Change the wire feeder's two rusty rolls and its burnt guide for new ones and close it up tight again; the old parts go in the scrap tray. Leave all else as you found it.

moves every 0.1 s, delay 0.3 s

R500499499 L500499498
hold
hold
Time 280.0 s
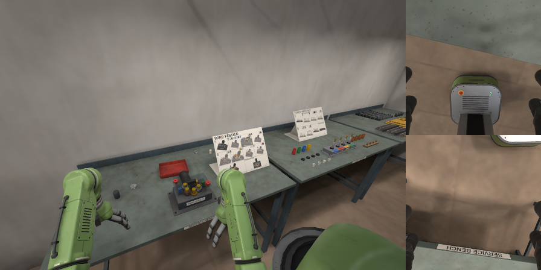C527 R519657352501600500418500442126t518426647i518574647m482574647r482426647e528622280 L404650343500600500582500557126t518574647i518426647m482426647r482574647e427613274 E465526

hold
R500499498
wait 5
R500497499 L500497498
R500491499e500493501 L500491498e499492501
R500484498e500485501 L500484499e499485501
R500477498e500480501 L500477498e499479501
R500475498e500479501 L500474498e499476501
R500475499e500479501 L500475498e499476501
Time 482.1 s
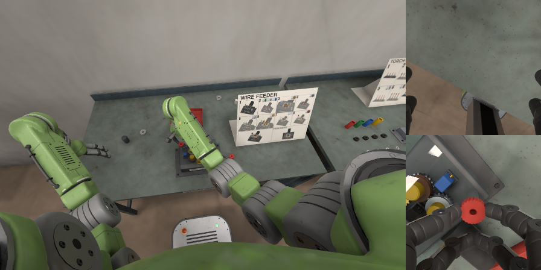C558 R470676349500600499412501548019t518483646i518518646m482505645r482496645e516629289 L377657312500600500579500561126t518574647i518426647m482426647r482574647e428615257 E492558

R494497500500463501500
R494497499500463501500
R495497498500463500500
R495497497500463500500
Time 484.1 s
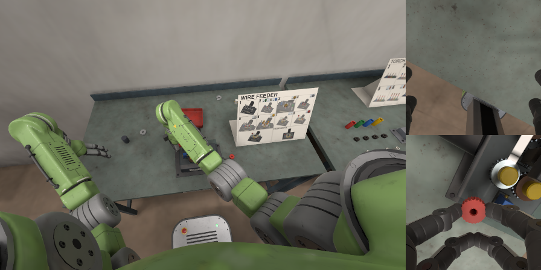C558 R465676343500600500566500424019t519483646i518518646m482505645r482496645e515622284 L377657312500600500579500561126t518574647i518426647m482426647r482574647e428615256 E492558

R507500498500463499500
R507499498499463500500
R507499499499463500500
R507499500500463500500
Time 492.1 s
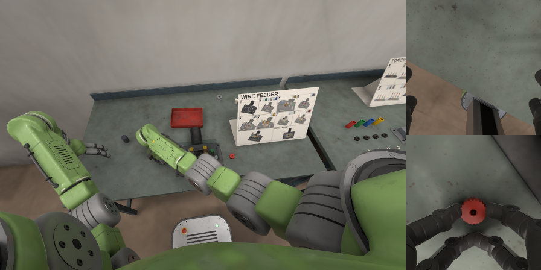C558 R440703336500600501585500448019t518483646i518518645m482505645r482496645e498620289 L378656312500600500579500561126t518574647i518426647m482426647r482574647e428614257 E492558

Rt500499500i500500501m500501500r500499500
Rt500499500i500501500
Rt500499500i500501500m500501500r500499500
Rt500498499i500501499m500501499r500499499
Rt500494500i500506500m500508500r500492500
Rt500489500i500510500m500517500r500483500
Rt500493501i500507500m500516501r500484501
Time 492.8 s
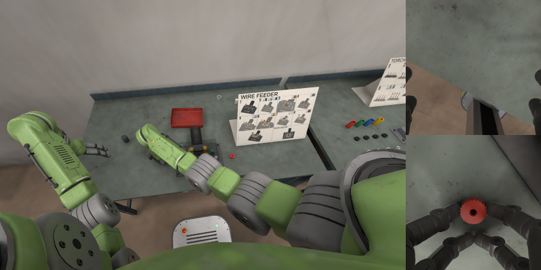C558 R440703336500600501585500448025t518480646i518521646m482508646r482493646e498620289 L378656312500600500579500561126t518574647i518426647m482426647r482574647e428614257 E492558

Rt500498501i500502501r500488501
Rt500503501i500498501m500505501
Rt500503500i500497500
hold
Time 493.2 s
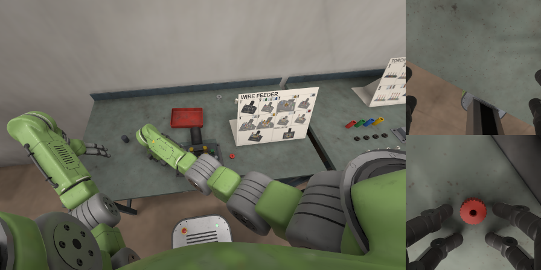C558 R440703336500600501585500448042t518471646i518529646m482522646r482478646e498620289 L378656312500600500579500561126t518574647i518426647m482426647r482574647e428614257 E492558

hold
R501489499
R501477500500501500500
R500466500500505500500
R500459499500510500500
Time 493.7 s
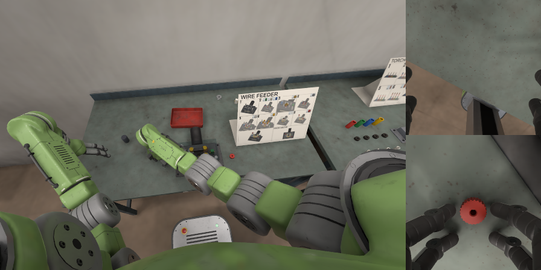C558 R440703336500600501585500448036t518474647i518526646m482525647r482475646e498620289 L378656312500600500579500561126t518574647i518426647m482426647r482574647e428614257 E492558

R501456498500514500500
R502456498500516500500
R501456498500517499500
R503459499499517499500
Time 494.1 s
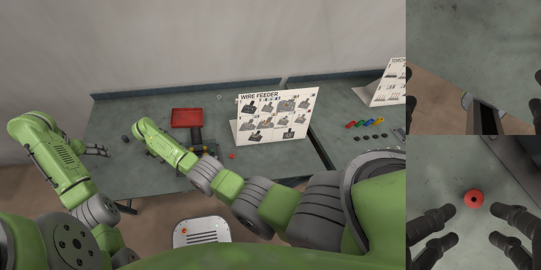C558 R439690336500600501581501442036t518474647i518526646m482525647r482474647e500620287 L378656312500600500579500561126t518574647i518426647m482426647r482574647e428614257 E492558

R516470499499515499500
R532482499500514499500
R542491500500514500500
R544495500499513500500
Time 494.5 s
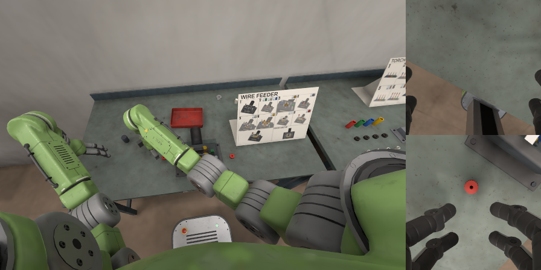C558 R440671336500600502565501424036t518474647i518526646m482525647r482474647e500616287 L377656312500600500579500561126t518574647i518426647m482426647r482574647e428614257 E492558

R545496501499513499500
R546495502499513499500
R546495502499513499500
R546496501500513498500
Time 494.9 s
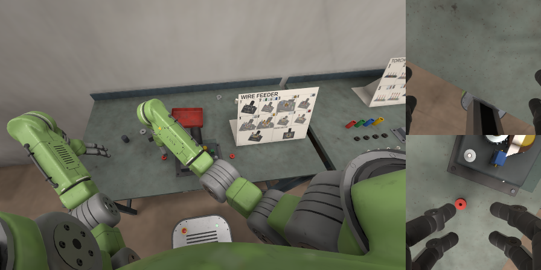C558 R455666336499600502548502412036t518474647i518526646m482525647r482474647e511620283 L378656312500600500579500561126t518574647i518426647m482426647r482574647e428614257 E492558

R546504501500513498500
R544511502499513499500
R536513502499510499500
R525510501500507499500
